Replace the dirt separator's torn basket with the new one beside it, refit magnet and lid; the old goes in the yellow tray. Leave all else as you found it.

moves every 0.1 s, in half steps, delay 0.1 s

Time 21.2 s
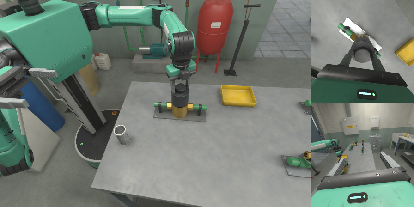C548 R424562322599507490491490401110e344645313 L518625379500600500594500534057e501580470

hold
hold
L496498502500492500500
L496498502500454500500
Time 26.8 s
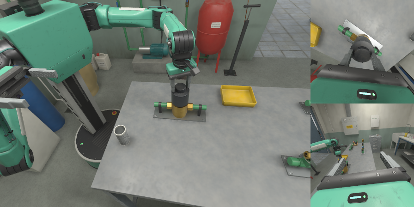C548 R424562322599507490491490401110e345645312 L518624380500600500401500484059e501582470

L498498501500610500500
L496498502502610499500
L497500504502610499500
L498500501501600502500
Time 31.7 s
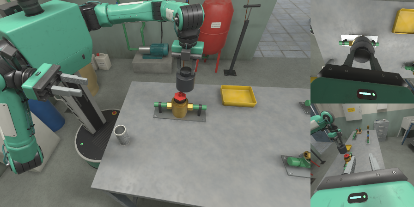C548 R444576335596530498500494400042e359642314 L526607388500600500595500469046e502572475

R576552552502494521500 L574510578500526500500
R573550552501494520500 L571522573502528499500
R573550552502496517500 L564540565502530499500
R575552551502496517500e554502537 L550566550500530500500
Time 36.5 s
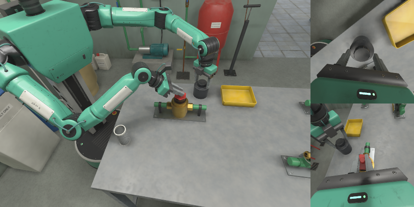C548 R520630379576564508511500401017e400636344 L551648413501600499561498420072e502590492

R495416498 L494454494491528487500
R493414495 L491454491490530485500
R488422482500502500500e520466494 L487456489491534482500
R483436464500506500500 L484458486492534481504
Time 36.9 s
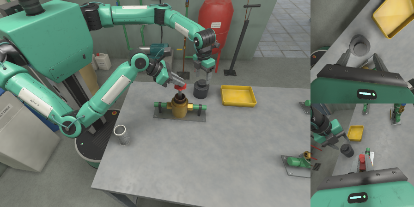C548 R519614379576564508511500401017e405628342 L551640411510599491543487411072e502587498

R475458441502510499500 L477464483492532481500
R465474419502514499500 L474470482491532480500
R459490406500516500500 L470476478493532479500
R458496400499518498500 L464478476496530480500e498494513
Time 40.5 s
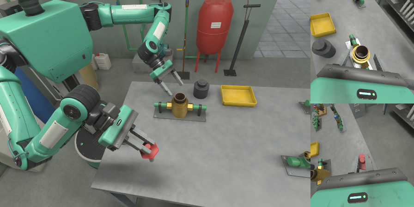C548 R488605300572564473464500407017e376628312 L515630383555568452434500425076e501587500

L523536479
L515526485
L507514492
L502508495
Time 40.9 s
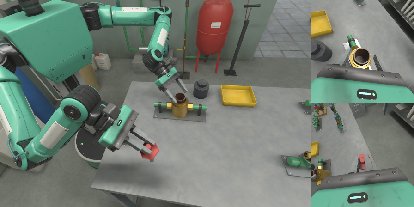C548 R488605299572564473464500407017e376628312 L519637378555568452434500424076e501591496

L501502497
L500500500
Le501496497
L498498501500500500473
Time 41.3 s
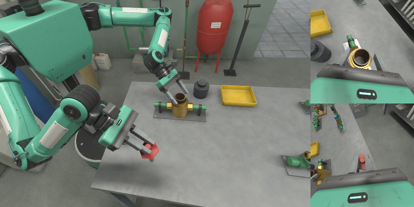C548 R488605299572564473464500407017e376628312 L520638378555568452434500425076e501591495

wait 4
L496498502500500500496
hold
hold
hold
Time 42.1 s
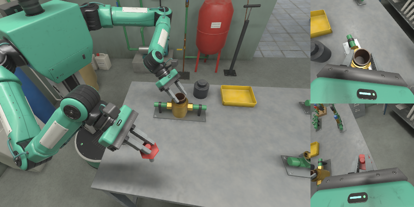C548 R488605299572564473464500407017e376628312 L520638378555568452434500425051e501591495

L498484501
L498468501
L498444501
L498424501e504464498
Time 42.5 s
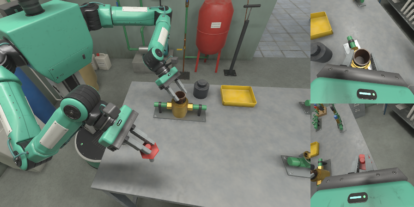C548 R488605299572564473464500407017e376628312 L520634378555568452434500425051e502590495

L498414501e504454500
L500410500
L508418502
L522428507
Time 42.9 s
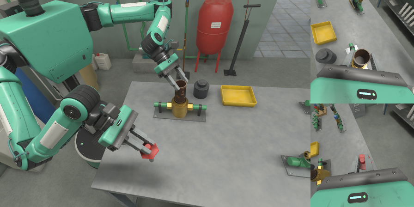C548 R488605299572564473464500407017e376628312 L520616378555568452434500425051e502581496

L543454513500498500500
L567474519499496498500
L588494525499494498500e498498517
L599504529e497500520
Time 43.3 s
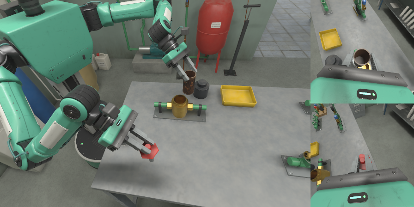C548 R488605299572564473464500407017e376628312 L532608381556568453436500423051e502577498

L605506530500496500500e498504510
L606508529500494500500e500510504
L605506527499494498500e502506495
L604506528499494498500
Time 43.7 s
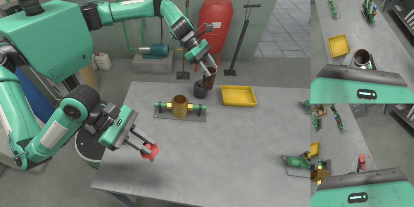C548 R488605300572564473464500407017e376628312 L555610387557568455439500421051e502577502

L604504528500494500500
L605506527502494499500
L605508527501494497500
L603514527499494498500
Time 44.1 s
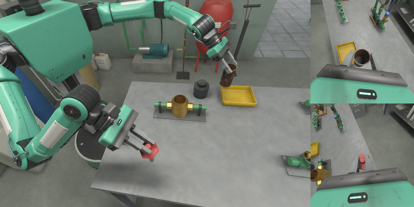C548 R488605300572564473464500407017e376628312 L578612394559569458442500419051e502578499

L590530524499494498500
L575548521500494500500
L550562514500494500500
L530568509
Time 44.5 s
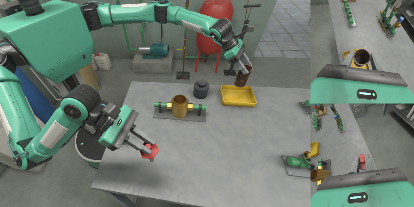C548 R488605300572564473464500407017e376628312 L598620399561569460445500416051e503582492

L511554503499496498500
L503536501
L497520499
L495510498
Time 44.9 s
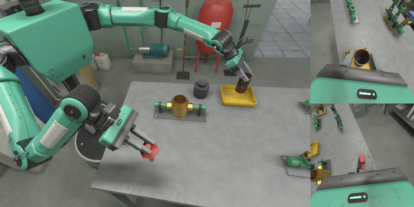C548 R488605300572564473464500407017e376628312 L601632400562568461447500415051e502587488

L496502500
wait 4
L496496500
L495496498
hold
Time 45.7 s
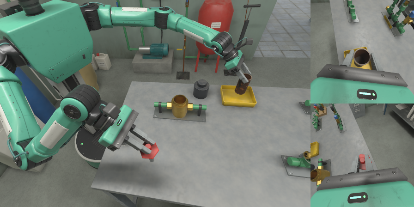C548 R488605300572564473464500407017e376628312 L601633400562568461447500415051e502588488

hold
hold
L496506500
L496518500
L496536502
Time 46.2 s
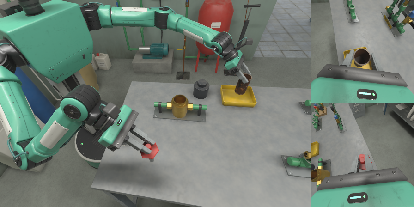C548 R488605300572564473464500407017e376628312 L601633399562568461447500415051e502589488

L496544502e499518482
L496538502e499516482
L496526500e499510485
L496516500e499510485
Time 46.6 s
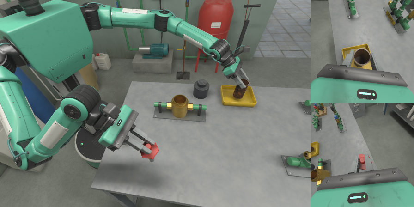C548 R488605300572564473464500407017e376628312 L601642400562568461447500415051e502592487

L496508500500500500525
hold
hold
hold
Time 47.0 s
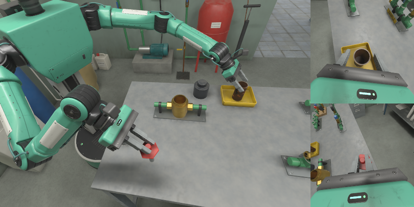C548 R488605300572564473464500407017e376628312 L601645400562568461447499415076e502593487

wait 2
L494486501502502499500
L490470503502504499500
L480448504500508500500
L465434503500512500500
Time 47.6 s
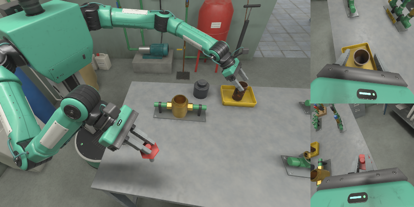C548 R488605299572564473464500407017e376628312 L600642400562568461446500416076e502591488

L445436495500514500500
L428454484500516500500
L411474473500516500500
L395490465500516500500
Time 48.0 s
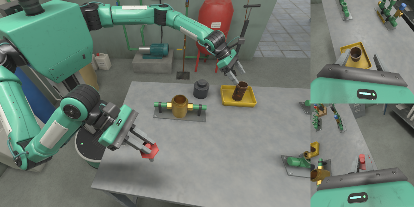C548 R488605300572564473464500407017e376628312 L589630398558568455438500422076e502587497

L392500463498516501500
L390502464498516501500e499498514
L390502464500516500500e499498507
L389504462500518500500
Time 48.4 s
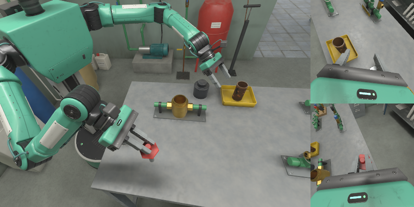C548 R488605300572564473464500407017e376628312 L567630390552568448429500429076e501586504

L389504462501518502500
L390502464501516502500
L389502462500516500500
L389504462500516500500e502506483
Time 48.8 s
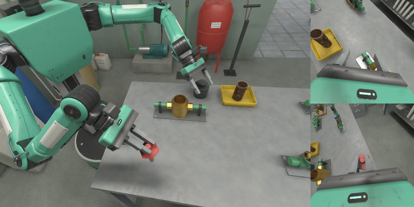C548 R488605300572564473464500407017e376628312 L544630382545568442421500438076e501588505

L390504464500516500500e503504480
L393502465500516500500e504504473
L390502464500516500500
L390500464500516500500
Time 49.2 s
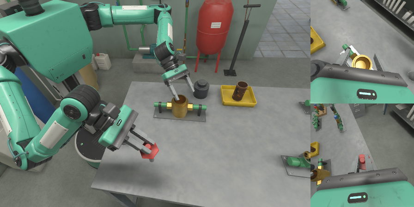C548 R488605300572564473464500407017e376628312 L521632374538568438415501448076e501589501

L391502466501516502500
L393502465501516502500e502510453
L393502465498516501500e501508452
L390504464500516500500e500514445
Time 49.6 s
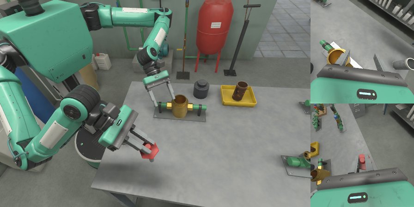C548 R488605299572564473464500407017e376628312 L498632366530568434409500459076e502591492

L391504466500516500500e497516440
L391502466500516500500e496514437
L391502466500516500500e494512433
L392502467500516500500e490514430
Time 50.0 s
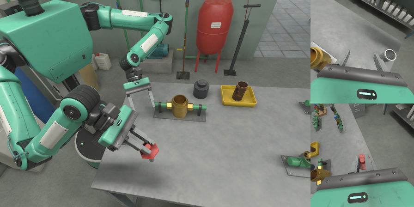C548 R488605299572564473464500407017e376628312 L474633358522568430405500470076e501594480

L404500470500514500500e488512436
L419500475500512500500e488508443
L439500483500510500500
L460500489500506500500
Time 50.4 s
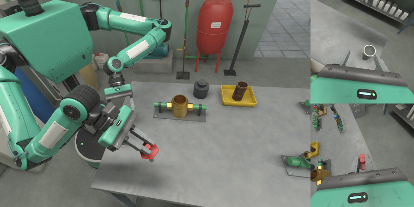C548 R488605299572564473464500407017e376628312 L454634351515568429402500480076e499596465

L477500494498504501500
L486500499
L492498502500502500500
L496498502
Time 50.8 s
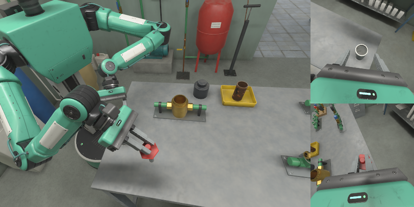C548 R488605299572564473464500407017e376628312 L448634349512568428401500483076e497598461

hold
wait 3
L499500503
L500500504
hold
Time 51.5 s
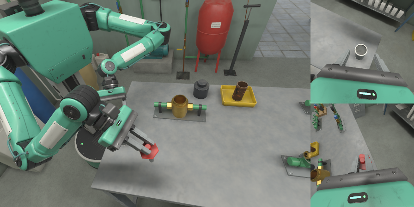C548 R488605299572564473464500407017e376628312 L448634349512568428401500484076e497598461

hold
hold
L501508493
L503518485
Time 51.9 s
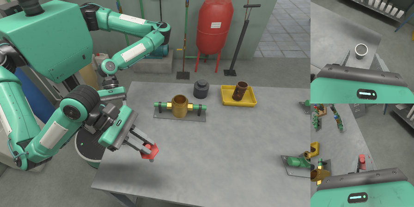C548 R488605299572564473464500407017e376628312 L448635349512568428401500484076e497598461

L506532474
L509540466
L505536468e489518479
L504526478e491510484
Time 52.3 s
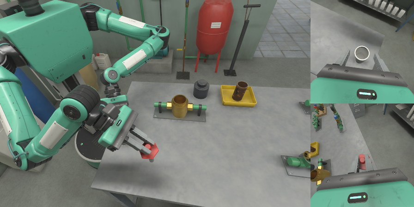C548 R488605299572564473464500407017e376628312 L450643342512568428401500484076e496602458

L502514487
L499508494
L499502498
hold
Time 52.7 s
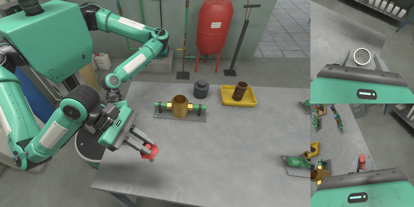C548 R488605299572564473464500407017e376628312 L450646339512568428401500484076e494604456

L499498503500500500472
hold
hold
hold
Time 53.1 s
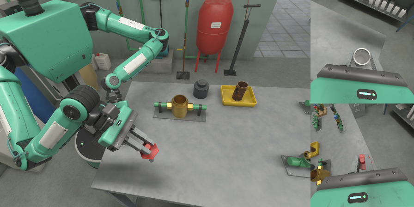C548 R488605299572564473464500407017e376628312 L450646339512568428401500484050e494604456

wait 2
L499486503500498500500
L499472503500494500500
L501448502500490500500
L501426502500488500500e506460486
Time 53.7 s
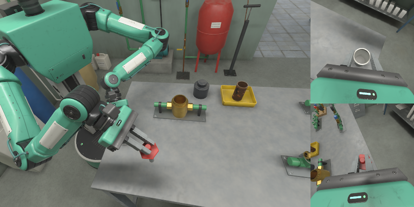C548 R488605299572564473464500407017e376628312 L450643340513568428402500482050e494603455

L505406504499484498500e507446483
L510398506499480498500e504446482
L524406515500478500500e506450494
L540426524500478500500e512456514
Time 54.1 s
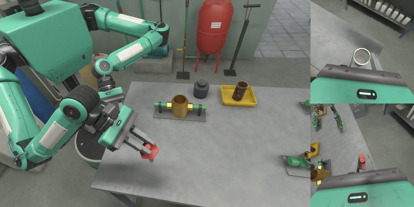C548 R488605299572564473464500407017e376628312 L452625340522568430405500470050e495592451

L563446537500478500500
L579468546500478500500
L591486551500480500500
L595498554500480500500
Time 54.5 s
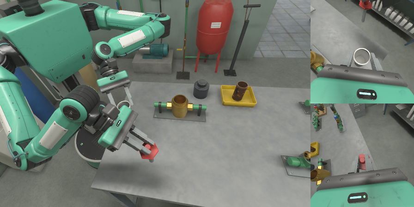C548 R488605299572564473464500407017e376628312 L464613347533568435411500455050e498585458

L596502555500480500500e517504577
L596500555499480498500e513500575
L596500555499480498500e509500572
L596502555500480500500e506500567
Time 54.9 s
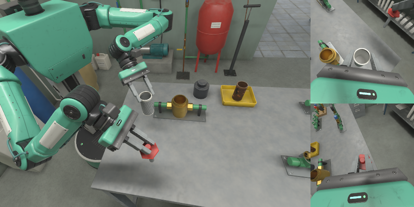C548 R488605299572564473464500407017e376627312 L485613359542568440418500443050e502585474

L593502555500482500500e503502560
L592502553500482500500e501502556
L583500549500482500500e500500550
L568500543500486500500e498500539
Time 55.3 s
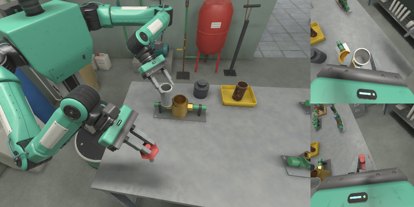C548 R488605299572564473464500407017e376628312 L506614370550568447427500432050e502585488

L550500530501490497500e499500528
L533500519501492497500
L517498511500494500500
L508498507
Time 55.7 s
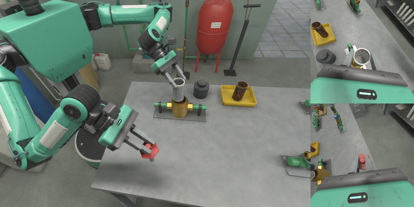C548 R488605300572564473464500407017e376628312 L518614377555568451433500426050e502585495

L505498504
L502498504
hold
L498498501
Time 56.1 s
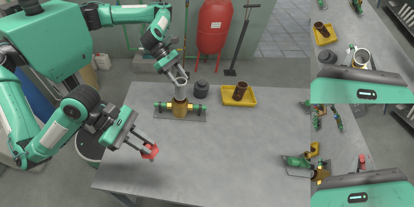C548 R488605299572564473464500407017e376628312 L520614379555568452434500425050e502585496

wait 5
L496496500
hold
hold
hold
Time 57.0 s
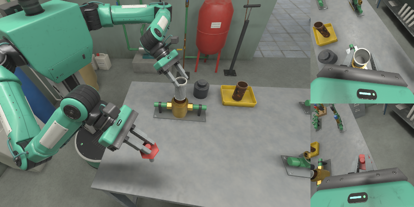C548 R488605299572564473464500407017e376628312 L520614378555568452434500425050e502585496

L496508500
L495518498
L495528498
L497534499
L498546501
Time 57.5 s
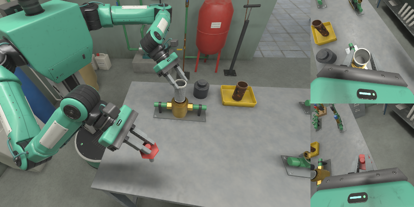C548 R488605299572564473464500407017e376628312 L519618378555568452434500425050e502587496

L498556501500500500497
L498558501e496526497
L496556502e497520495
L496544500e497520495
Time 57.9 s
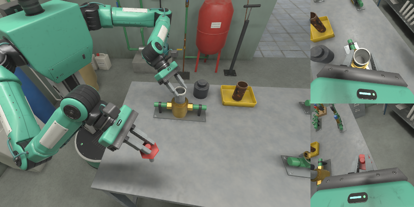C548 R488605299572564473464500407017e376628312 L520630378555568452434500425050e501593496

L497530499
L498516501
L496510502500500500526
hold
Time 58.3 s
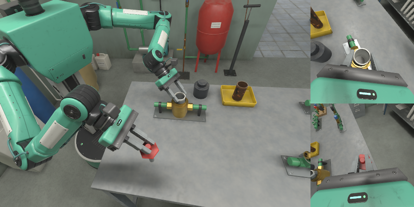C548 R488605300572564473464500407017e376628312 L519638378555568452434500425050e501596496

hold
L498498501
hold
hold
R502498512500498500500 L496488502502498504500
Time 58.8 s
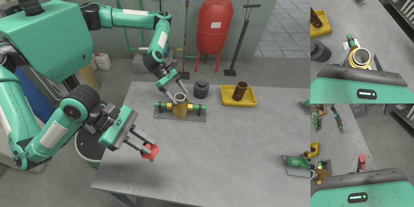C548 R488605299572564473464500407017e376628312 L519638378555568452434500425076e500597496

R507498526500496500500 L494476506504496507500
R517498548500492500500 L493458513508496514500
R524498571500488500500 L495450521512494523496
R532498589500486500500 L507450530515490528500
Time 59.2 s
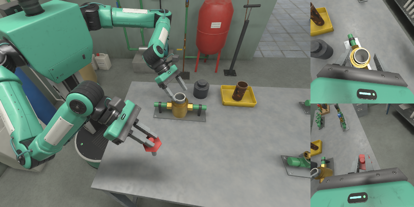C548 R491605307573564476469500405017e378628313 L518632380550574456436498423076e501594496

R537498598500484500500e544504535 L518464538516488530500
R540500604500482500500e546504539 L537484548517488532500
R540500604500482500500e543500538 L551502557519488531500
R537500603500482500500e541498539 L563514562521488530500
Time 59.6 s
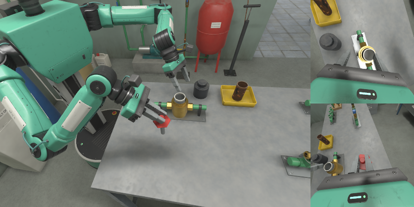C548 R499606328575564485480500402017e387628320 L524627389535589470444494418072e502587497

R537498603500482500500e542496541 L568522563521486530500
R536498601500482500500e542494541 L568524563521486530500
R536498601499482498500e543492543 L567522562521486527500
R537500603499482498500e541494546 L559518555519488524500
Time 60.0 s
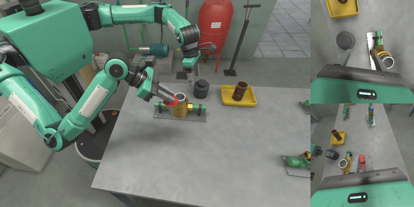C548 R508606350577564495494500400017e396627328 L539632402515598486454494412072e502586498

R535500599500482500500 L548514547518490520500
R532504594502482499500 L535508536514492513500
R527512583502484499500 L521506523509496509500
R520528562500488500500 L512502514506498503500
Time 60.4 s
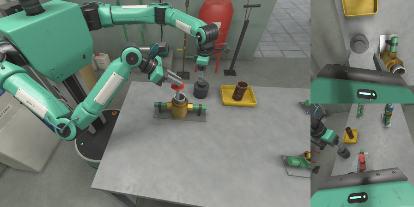C548 R516607371577564505507500400017e404626338 L549635412502600498460498408072e502585494

R514546543500492500500 L506500506504498503500
R504560520 L501498502
R499564507e482538514
R497550499
